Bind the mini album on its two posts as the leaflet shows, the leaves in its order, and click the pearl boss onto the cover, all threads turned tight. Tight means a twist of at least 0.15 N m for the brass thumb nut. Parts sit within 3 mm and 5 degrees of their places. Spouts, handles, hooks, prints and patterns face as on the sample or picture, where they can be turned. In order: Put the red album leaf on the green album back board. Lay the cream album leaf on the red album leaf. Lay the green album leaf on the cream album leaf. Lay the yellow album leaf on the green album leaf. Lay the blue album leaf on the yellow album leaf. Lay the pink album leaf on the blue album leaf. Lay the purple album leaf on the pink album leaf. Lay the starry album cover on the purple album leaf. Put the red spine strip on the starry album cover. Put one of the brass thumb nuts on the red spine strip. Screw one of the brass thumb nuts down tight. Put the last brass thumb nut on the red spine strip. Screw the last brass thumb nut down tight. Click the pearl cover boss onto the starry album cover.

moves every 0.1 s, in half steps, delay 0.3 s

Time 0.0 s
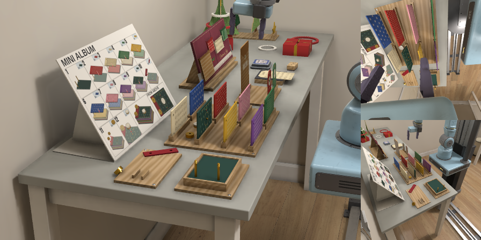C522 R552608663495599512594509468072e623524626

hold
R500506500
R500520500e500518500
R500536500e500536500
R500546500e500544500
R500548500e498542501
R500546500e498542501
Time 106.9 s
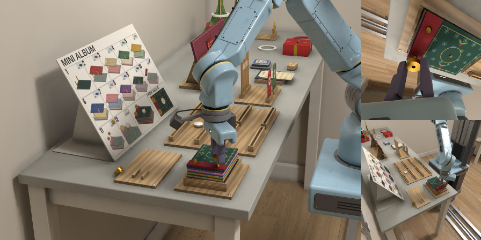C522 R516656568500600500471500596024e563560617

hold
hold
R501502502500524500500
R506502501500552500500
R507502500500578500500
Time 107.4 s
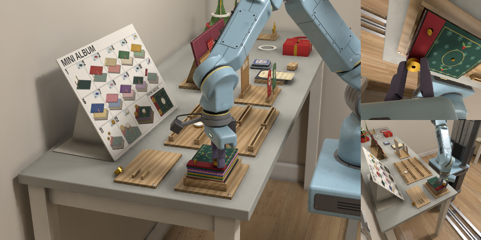C522 R517657568500600499471501596024e562560617

R511502498502598499500
R511502498502608499500
R511502495500610500500
R510502494502610499500
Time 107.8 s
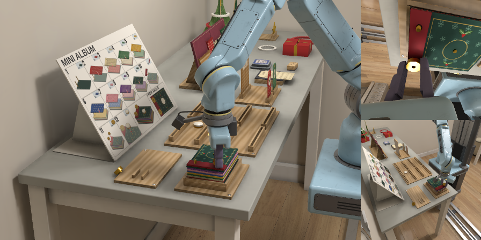C522 R518657568500600499526501597024e566558614

R507502493502608499500
R506502491502610499500
R505502490501610497500e518498462
R502502489501610497500
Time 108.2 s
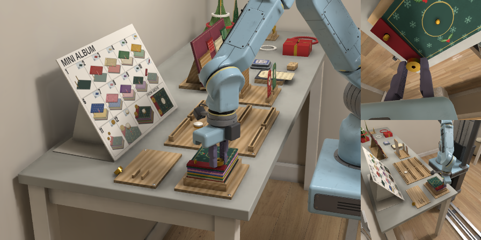C522 R520657567499600499589501545024e571556607

R501502490502610499500
R498502489502612499500
R496502491501610497500
R495504492501610497500
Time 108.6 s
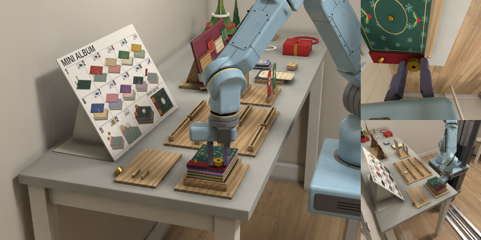C522 R520657565499600499597501474024e575556600

R493504493501610497500
R492504495499610498500
R492504498499610498500
R490504499501610497500e511512462
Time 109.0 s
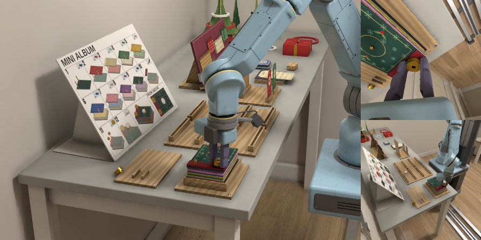C522 R519657563499600500536500407024e577557593

R491504501501612497500
R492504503499610498500
R492504505499610498500
R493504507499608498500
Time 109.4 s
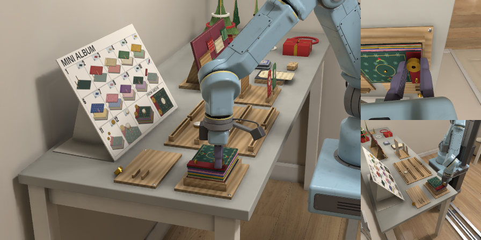C522 R517657563499600500464500407024e579559585

R495504508500608500500
R496504509502610499500
R499504510501610497500
R501504509499610498500e518518458
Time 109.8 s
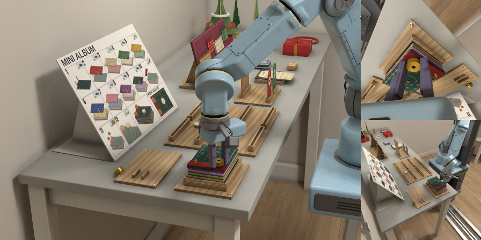C522 R515657564500600500407499464024e582561579

R504504510500610500500
R505504508502610499500
R507504507501610497500
R509504506500608500500
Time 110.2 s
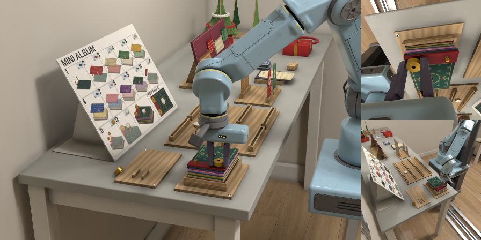C522 R515657567500600500416500555024e586565570

R509504504500606500500
R508504502502588499500
R506504501502562499500
R503504501500534500500
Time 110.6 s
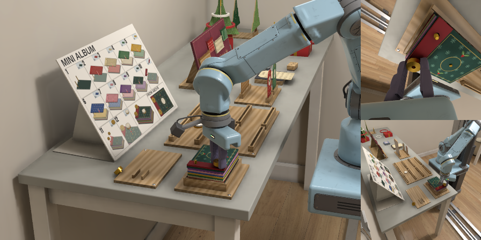C522 R517657568500600499483501599024e590570561

hold
hold
R499504503500498500510
R499504503500496500509
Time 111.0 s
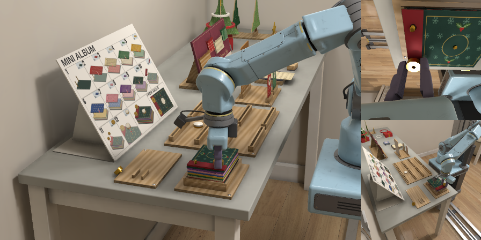C522 R518657568500600499513501599024e592573557

R498504504500476500500
R497502502500452500500
R491500501500426500500
R487500499500404500500
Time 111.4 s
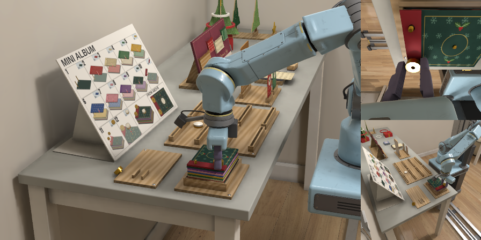C522 R518657569500600500510500600033e592572558

R488498496498394501500
R490498492498392501500
R491500489501396502500
R492500488501394502500
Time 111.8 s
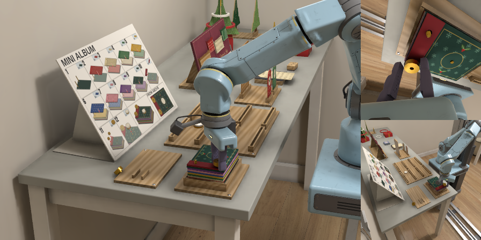C522 R516658569500600500450500587033e587567567

R497498488500392500500
R499500487500394500500
R502500485500394500500
R504500488500394500500
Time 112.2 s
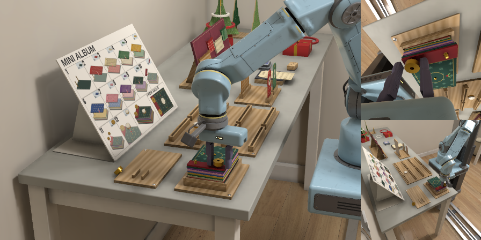C522 R514657566500600500401500514033e583563575

R507500488498394501500
R508500490498394501500
R512500492500396500500e493492523
R513500494500394500500
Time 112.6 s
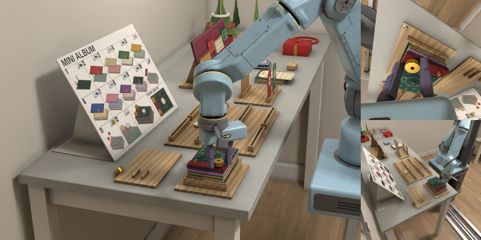C522 R515658563499600499423499437033e579560583

R514500496500394500500
R513500501500392500500
R514500503500394500500
R513500506498396501500
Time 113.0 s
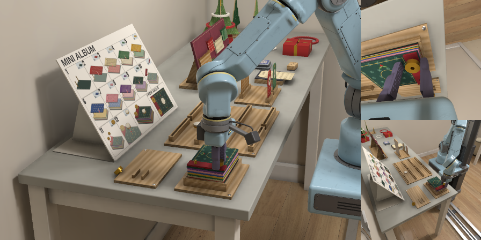C522 R517658562500600499483499401033e577558589

R513500509498394501500
R509498511501394502500
R506500510501392502500
R506500513498394501500
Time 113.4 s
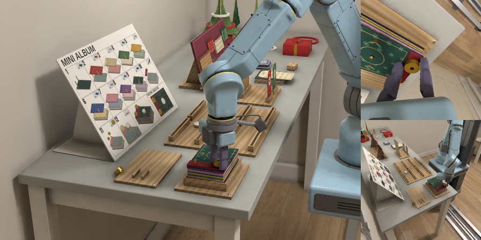C522 R520658563500600499559499420033e575556596

R501500513498394501500
R500500514500394500500e488500526
R497502514500392500500
R494500513500394500500
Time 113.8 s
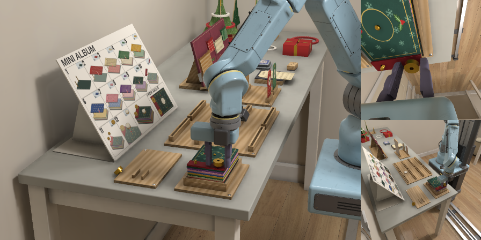C522 R521657565499600499600501498033e573556603

R491500513500396500500
R489500509498392501500
R488500508498394501500
R487500506500396500500
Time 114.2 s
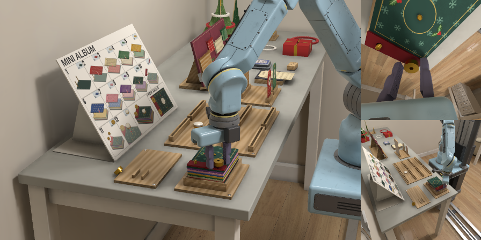C522 R520658568500600500569500572033e569557610

R489500502500416500500
R491500501500442500500
R497500499500470500500
R499500498500490500500
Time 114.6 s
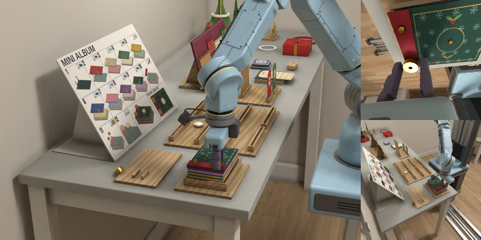C522 R518658569500600500502500600033e564559616

hold
R500500500
R500500500500500500487
R500500496
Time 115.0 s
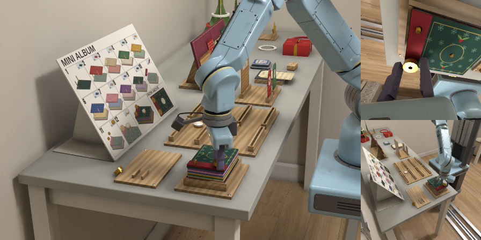C522 R517658569500600500488500599033e563559617

R499498491500504500500
R502500496500524500500
R506500498500546500500
R508500497500574500494e520488475
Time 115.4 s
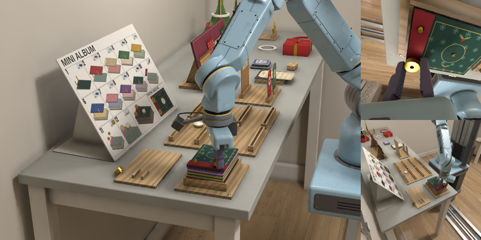C522 R517657568500600500489500599024e563559616

R509500496500596500500e526488469
R510500494500604500500e524490470
R510500494500606500500e522492472
R506500491500606500500e519494471
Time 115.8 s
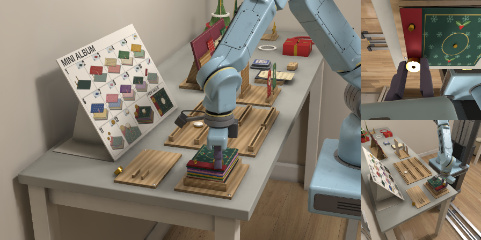C522 R519657568499600500541500591023e567557612

R506500491499606498500e517496470
R504500491499608498500
R502500489502606499500
R500500488502606499500
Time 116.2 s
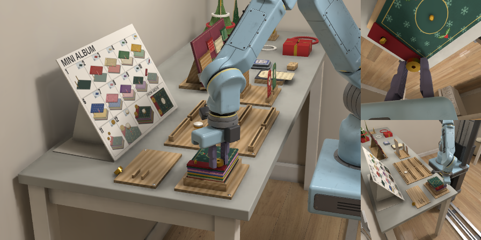C522 R520657566499600499590501543023e571556605

R497500488499608498500
R495500489499606498500
R494500490501606497500
R493500493499606498500
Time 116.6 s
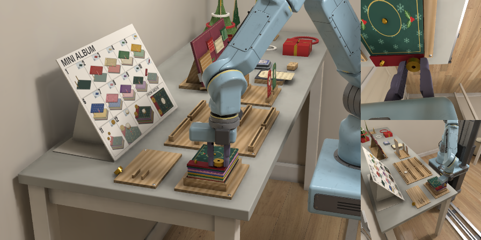C522 R520657564499600499589501454023e574556599

R491500494500606500500
R491500496499608498500
R489500498499606498500e511508465
R490502499499606498500
